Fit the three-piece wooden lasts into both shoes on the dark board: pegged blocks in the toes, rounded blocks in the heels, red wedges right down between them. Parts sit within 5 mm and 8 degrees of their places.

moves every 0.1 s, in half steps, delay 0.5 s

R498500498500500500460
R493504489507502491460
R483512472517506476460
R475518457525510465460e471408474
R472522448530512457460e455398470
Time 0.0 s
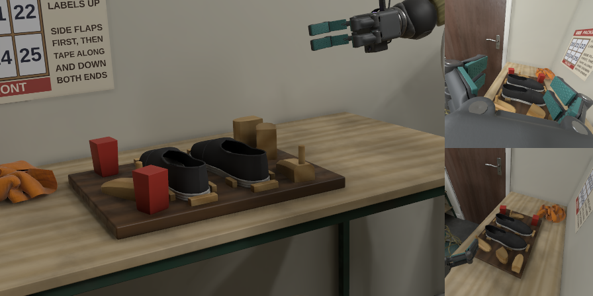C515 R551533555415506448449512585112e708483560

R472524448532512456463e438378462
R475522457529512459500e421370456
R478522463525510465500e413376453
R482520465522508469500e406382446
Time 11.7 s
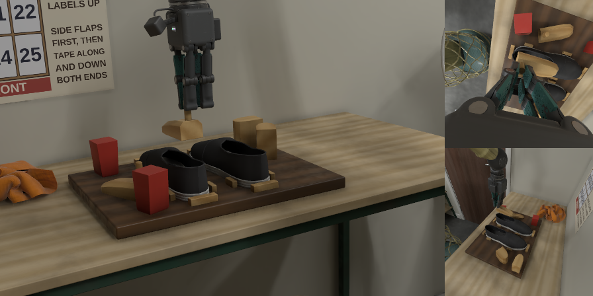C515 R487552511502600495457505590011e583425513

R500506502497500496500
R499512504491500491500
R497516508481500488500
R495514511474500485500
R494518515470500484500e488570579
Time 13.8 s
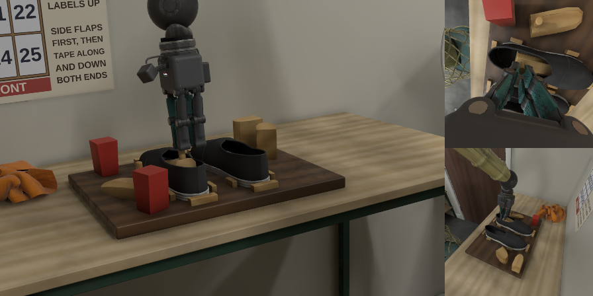C515 R482573522504600497457505590011e570437518

R491504521e495510507
R494502513e496504503
Re496502499
hold
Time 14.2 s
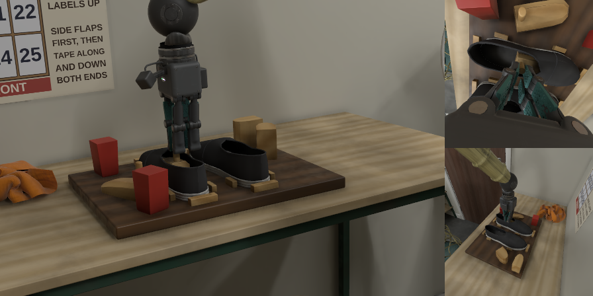C515 R479574528501600502456498590011e569439519

hold
R498500502502500500523
hold
R500498502
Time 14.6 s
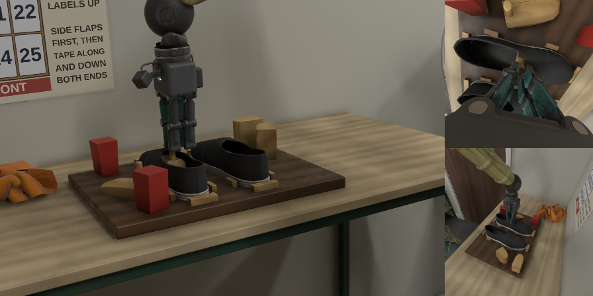C515 R477575531501600502456498590011e568440520

R500492498
R499474494500498500500
R494460487501494504500e519482496
R476450469504478513500
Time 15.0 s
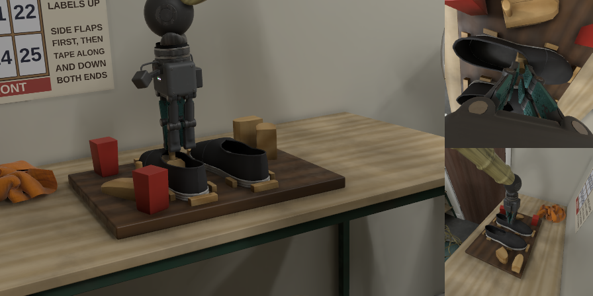C515 R477575532500600503456498590016e568440520

R460452447506464519500
R450468431509454521500
R449490425511452524500e495488477
R455504438510462519500e488496480
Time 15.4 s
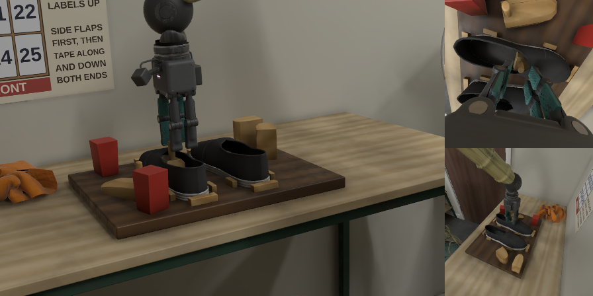C515 R476571531500600503455497589034e570438519

R467508456506476513500e484500480
R479512473503488506500e484504486
R492516485e487506494
R499514496500500502500
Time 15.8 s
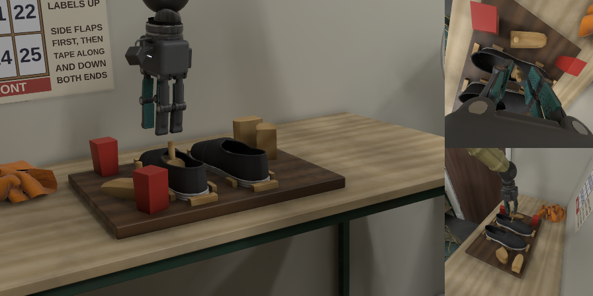C515 R468563519485599507434485573034e571433514

R500510500
hold
hold
hold
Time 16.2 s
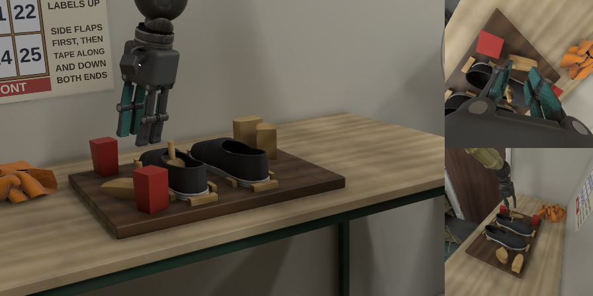C515 R462565511476597508425476561034e568434510

hold
R500506500497500492500
R498514500496500483500
R496522501493500477500
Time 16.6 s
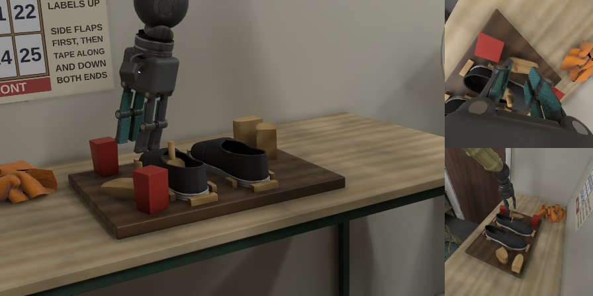C515 R461567510475596508425475561034e567434510

R496524501491498473500
R498524502491500475500
R498526500492500481500e473546521
R498530498497500490500e480534514
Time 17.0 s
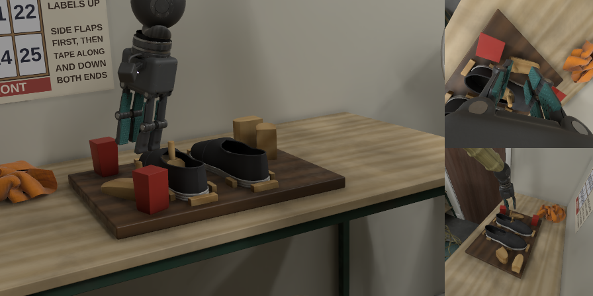C515 R461568510481598506424481562034e566437512

R500532500
R500520500
R500506500500500500500
hold
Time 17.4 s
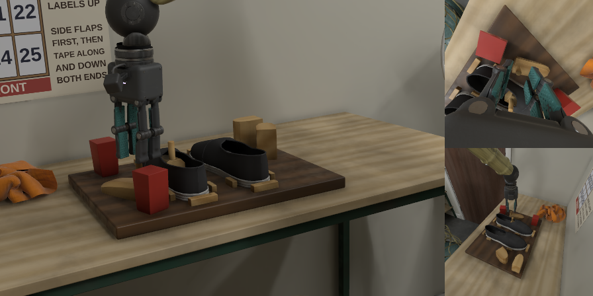C515 R461574511498600500422499562034e560447518

hold
R500500498500500500466
hold
hold
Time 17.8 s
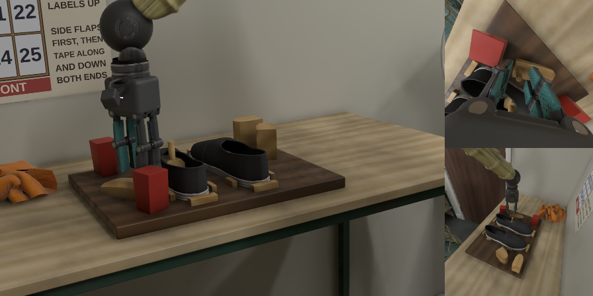C515 R461578511500600500421500562034e557450518

hold
hold
hold
R500494500
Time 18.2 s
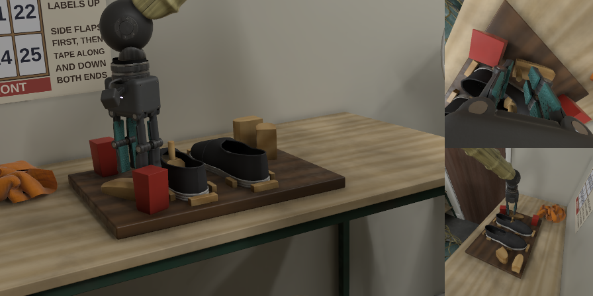C515 R461578511500600500421500562016e557450518

R500474500
R504448501
R512422503500504500500e536458499
R524408505500506500500e548450500
R541408511500512500500e561440498
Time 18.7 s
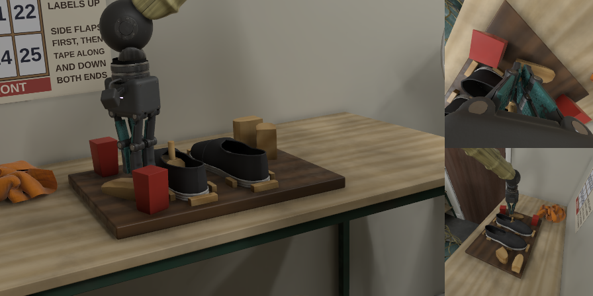C515 R461578511500600500421500562005e557450518

R561420514500518500500e571438495
R580444518500522500500e577440498
R596468520498526498500e577444498
R602486525498530498500e575448497
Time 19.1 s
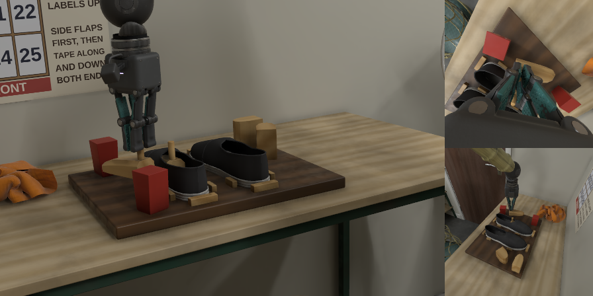C515 R463563512500600500423500564005e565442518

R604496525500530498500e571454495
R602500523500528498500e567460492
R596502520500528498500e564464492
R580506518500520498500e551474494
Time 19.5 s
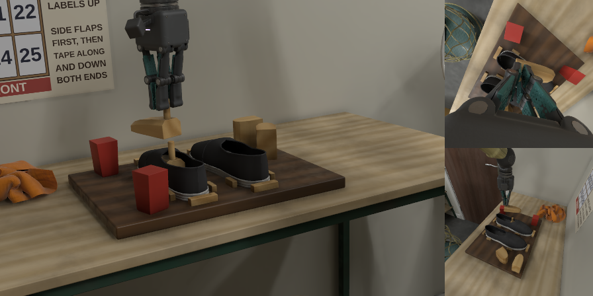C515 R479550515499600500434500575005e581429517

R562508516500510498500e538484499
R537512509500504498500e520492503
R520516505e504498502
R506514501e496502501
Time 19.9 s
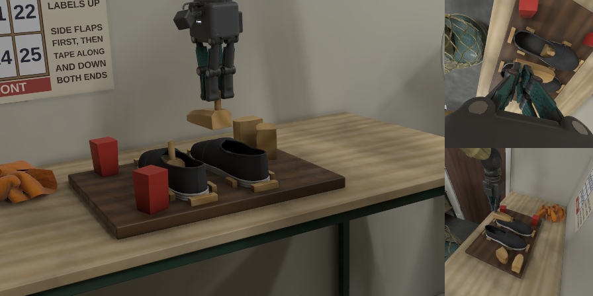C515 R501550520500600500452500588005e596419516

R500508500
hold
R500500500
hold
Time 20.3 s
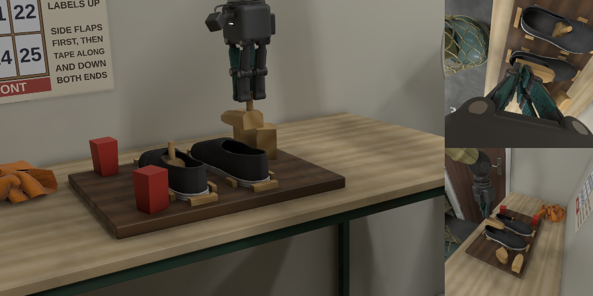C515 R511553522500600500456500590005e601417516

hold
R498498502490500497500
R493500505479500491500
R493506511472500486500
R492512513468500484500e495566586
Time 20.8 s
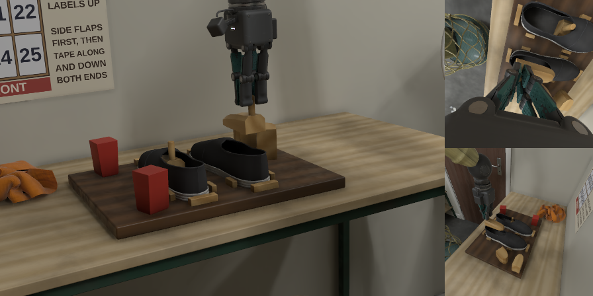C515 R511554522501600500456500590005e601418516

R492518513468500484500e489572583
R492524517472500486500e483570570
R489528521481500492500
R487530523
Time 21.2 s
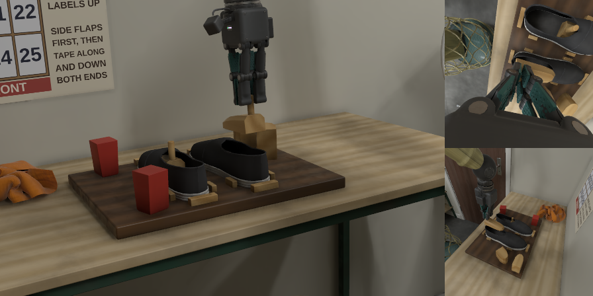C515 R510554524506599487456515589005e601424526

R487528523
R489528523506500503500
R492532517517500508500
R495532507527500513500e491468463
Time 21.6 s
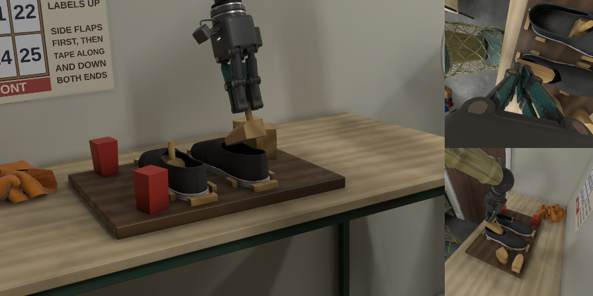C515 R508559527516593467459536584005e598438541

R498526500534500516500e487456446
R498526504536502517500e480452435
R495526511530502516500
R492522519525500513500
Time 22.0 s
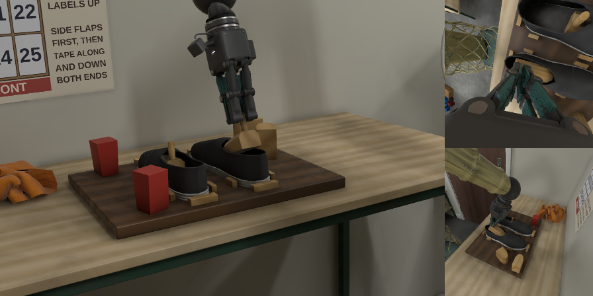C515 R506566532514595471458533585004e594441541

R487514527515500508500
R482508534508500503500
R481506538506500503500
R484506534
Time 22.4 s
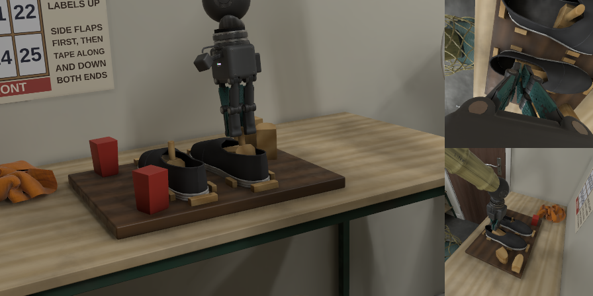C515 R505571533503600493456507590004e590432530

R489504525e496514514
R490502519e498512514
R494502513e497506506
hold
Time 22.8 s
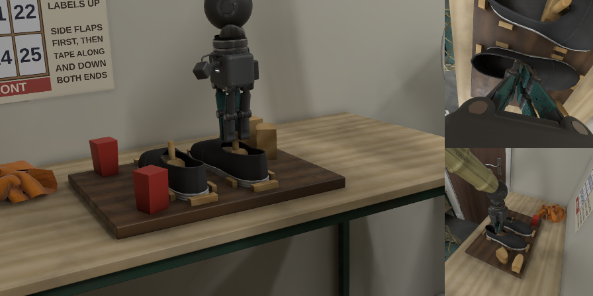C515 R502574539500600501456499590004e587432527

hold
hold
R498500500500500500540
R498498500500500500540
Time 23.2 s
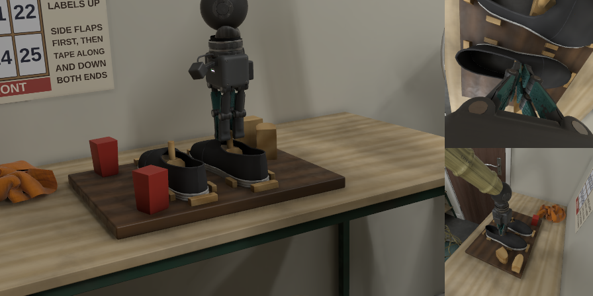C515 R500574543499600501456498590004e586434529

R498496500498500500540
R500492500500500498535
R503478504
R504464513501500496500
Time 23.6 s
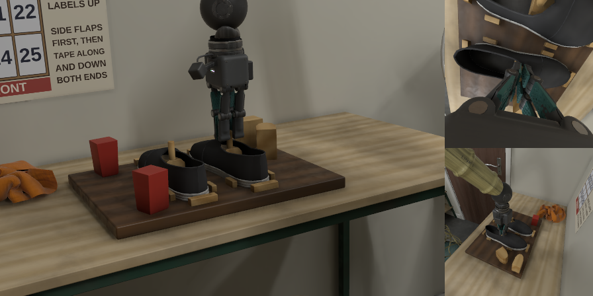C515 R500574543499600502456498590008e586434529

R511452540503500492500
R518454565508500485500e510494499
R522468583508500481500
R525484592509500479500
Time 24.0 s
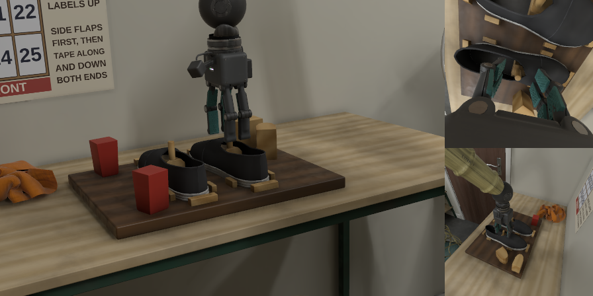C515 R500572544500600502456498590063e587433528

R526496596511502477500e475522507
R526500594511500477500e471526508
R525502590511500477500e469528508
R522504581510500481500e471528508
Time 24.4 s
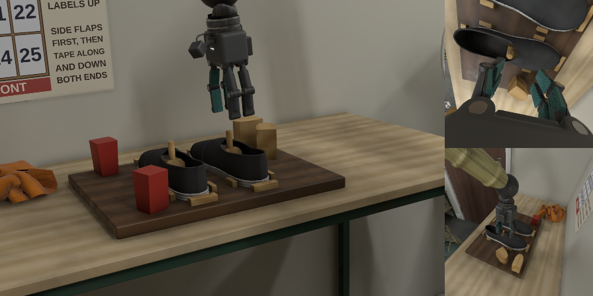C515 R503563556509599506456499590063e589432529

R518506567508500487500e480524512
R514508550
R508512529
R505516511502500498500
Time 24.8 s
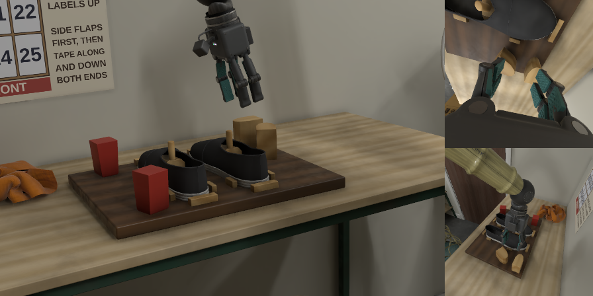C515 R509562576525596512456500590063e584437531

R500514502
hold
R500502500
hold
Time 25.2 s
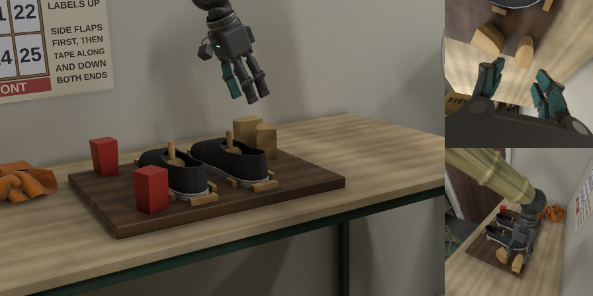C515 R512564588530594515456500590063e582441534

hold
hold
R500514498
R500528498
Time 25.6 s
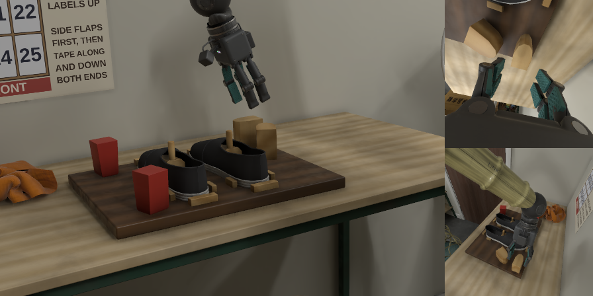C515 R512566588531594516456500590063e581442534

R500538498
R500538500500502500500e492520513
R500532498
R502524500
R500514498
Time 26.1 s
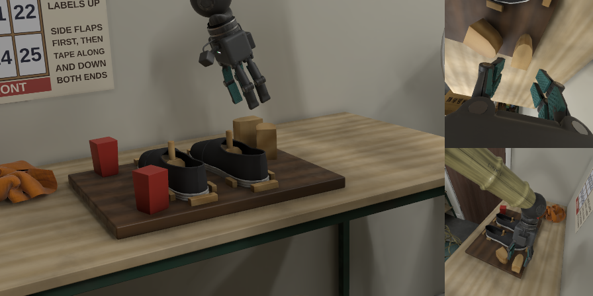C515 R512568588531594516456500590063e580444534

hold
hold
hold
R500500500500500500466
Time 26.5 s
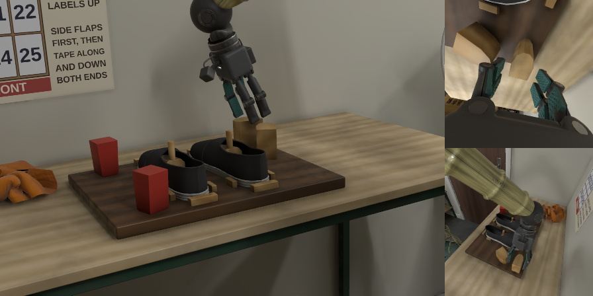C515 R512576588531594515457500590063e578447536

hold
hold
hold
hold
hold
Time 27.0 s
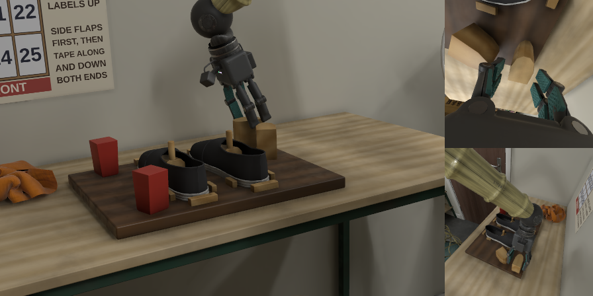C515 R512577588531594515457500590063e577448536

R500486498
R500464498
R499438490500494500500e524466487
R499416480500484500500e535452480
R499412464500470500500e540442469
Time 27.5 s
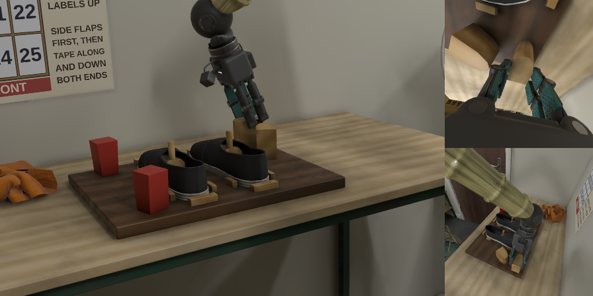C515 R512577588531594515457500590040e577448536

R495420443500456500500e543438459
R494440423500440500500e543440459
R493464408500430498500e543446463
R492486402498424498500e540456471
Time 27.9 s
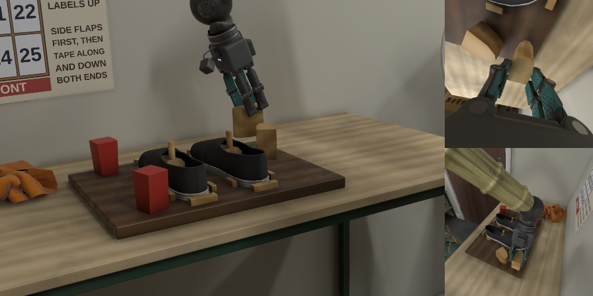C515 R512565586530594517452500588040e582441533

R491496400498420500500e541464477
R491500398498420500500e542470485
R493500396498420500500e541476493
R493502398498422500500e540482499
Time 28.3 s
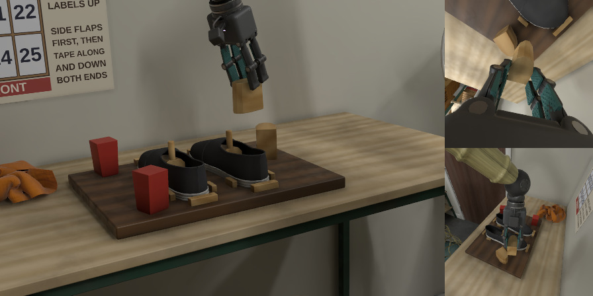C515 R511552570521594529420499560040e591428525

R492506404498426500500e535490507
R492510418498438500500e523498509
R494516437498458500500e509502509
R497522457498476500500e495504505
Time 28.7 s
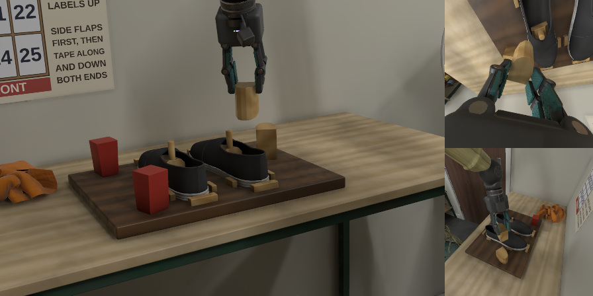C515 R509552548501593535400500504040e599421520

R499524480e488504500
R499518494500498502500e488504500
R500512500
hold
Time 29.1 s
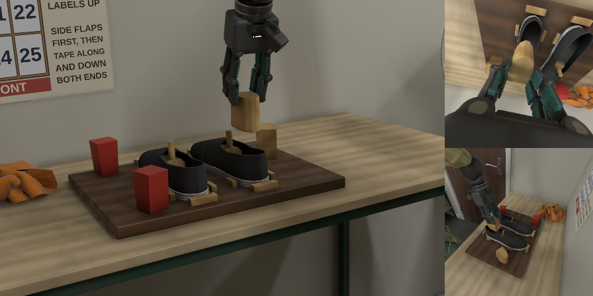C515 R508554531486594532408500460040e604419520

hold
hold
R498516500500498498500
R498532500
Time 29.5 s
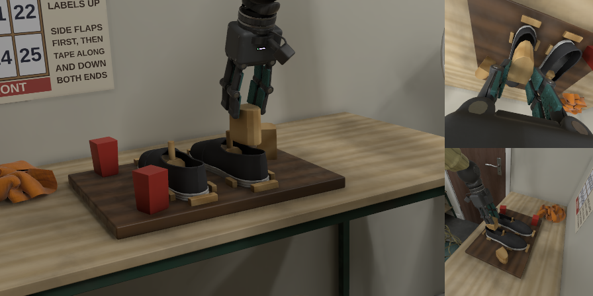C515 R508558528484594531410499456040e602420520

R498546500500498500500
R500548498e464516497
R502544496e468516498
R503536494e472512496
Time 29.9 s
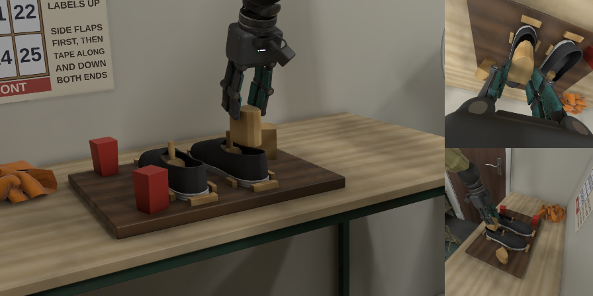C515 R508559528484594531411500455040e600420521

R503526492
R505514491
R505506493
hold
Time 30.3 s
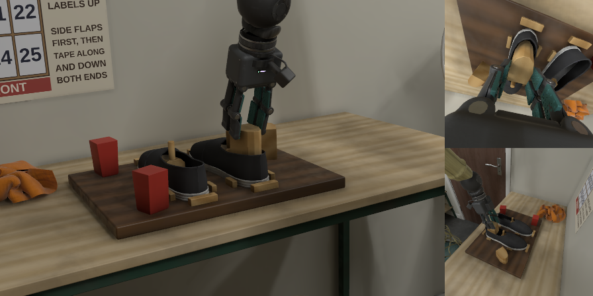C515 R508570528484594531411500454040e593424520

hold
R500500500500500500500
hold
hold
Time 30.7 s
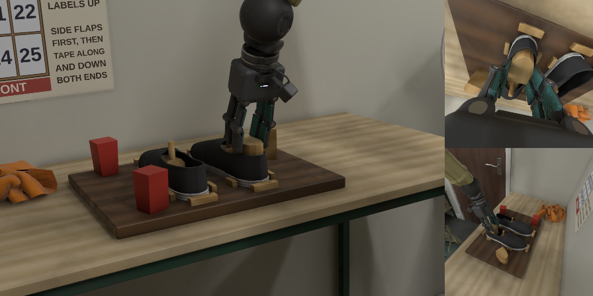C515 R508573527483593532411499454040e590424518

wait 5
R500500500500500500522
hold
hold
hold
R500494500
R500474500
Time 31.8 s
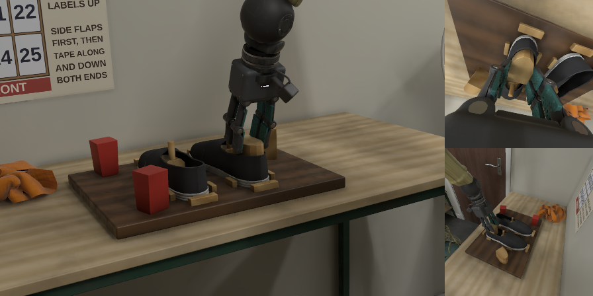C515 R508573527483593531411499454040e590424518

R503456508498506500500
R513454542496520499500e551494529
R522464577494532497500e553506545
R528480598494538497500e543512546
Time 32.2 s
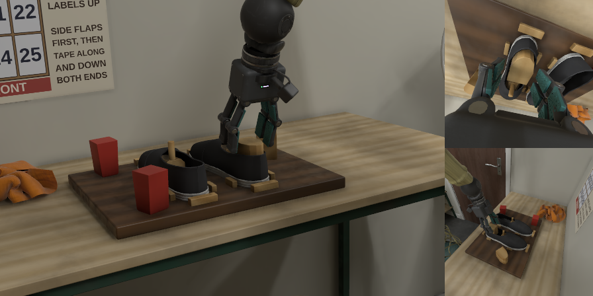C515 R508573527483593531411500454063e590424518

R528492600496540498500e529516540
R526498596496540498500
R527502592498538498500
R522506577500528500500
